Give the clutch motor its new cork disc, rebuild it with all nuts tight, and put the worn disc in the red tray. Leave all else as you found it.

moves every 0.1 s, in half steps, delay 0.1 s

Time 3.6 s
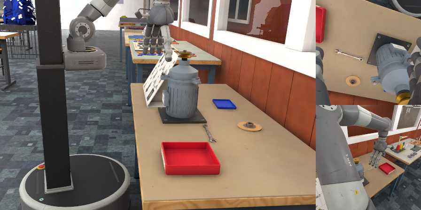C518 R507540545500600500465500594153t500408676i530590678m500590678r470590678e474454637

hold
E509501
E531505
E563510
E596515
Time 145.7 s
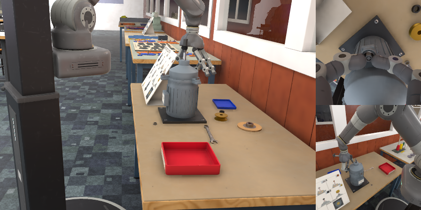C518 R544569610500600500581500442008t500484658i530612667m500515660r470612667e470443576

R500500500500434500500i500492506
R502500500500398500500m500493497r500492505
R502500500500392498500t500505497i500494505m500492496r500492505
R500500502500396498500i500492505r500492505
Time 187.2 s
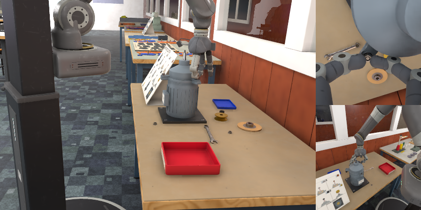C518 R549569571500600500544500590006t500484658i530608669m500513660r470607670e484430542

R500500500500606500500t500501500i500515489m500499500r500515488
R500500498500608500500t500503498i500511491m500496498r500510492
R500500500500592498500t500505498i500502499m500492497r500503497
R500502502500514498500t500506497i500492506m500491496r500492506
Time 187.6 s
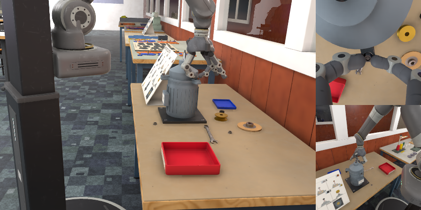C518 R549569570500600500591500541008t500483658i530618663m500514660r470617664e481431548

R500500502500434500500i500492506m500492496r500492506
R498500500500398502500i500492506r500492506
R500500500500392500500i500492505r500492505
R500500500500394500500i500492505r500492505
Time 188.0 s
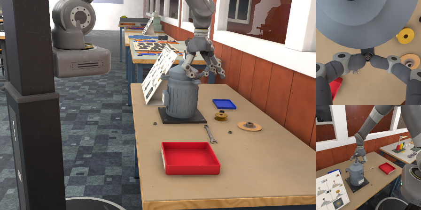C518 R549569571500600500583500556007t500484658i530612667m500513660r470613666e482430546

R500500500500410500500t500504498i500495503m500494497r500495503
R500502500500486500500t500501499i500502499m500498499r500502499
R500502500500564500500t500499500i500504498m500501500r500505497
R498502500500598500500i500504498m500502500r500505497
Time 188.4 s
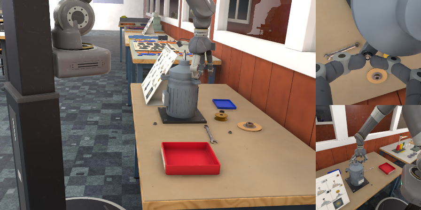C518 R549569570500600500545500590006t500484658i530607670m500513660r470606670e484430541

R500500500500606500500t500501500i500516488m500499500r500516488e482504537
R500500498500608500500t500503498i500511491m500495498r500512491
R500500500500592500500t500504498i500505496m500494498r500503497
R500500500500516500500i500497503m500494497r500497502
